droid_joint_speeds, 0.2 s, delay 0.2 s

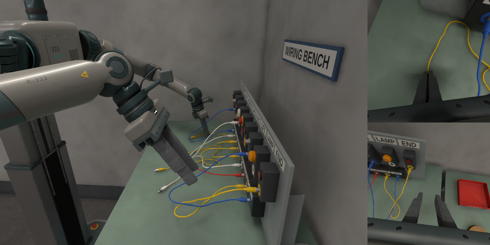R joints 72 71 -72 123 58 -72 54, 622 -390 320, 57 1 -82, 2 -100 0, 34. L joints 46 55 -69 88 49 -65 65, 633 460 16, 27 14 -95, 44 -90 0, 3. Torso joints 859. Base. Camera 667 -794 607, -13 91 -38, 99 12 -3

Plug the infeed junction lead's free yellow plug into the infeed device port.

[-0.01, 0.00, 0.00, -0.01, -0.01, 0.01, 0.00, 0.73, -0.06, 0.21, 0.02, -0.10, 0.18, 0.22, -0.26, 1.00, 0.005, 0.000, 0.000, 0.00]
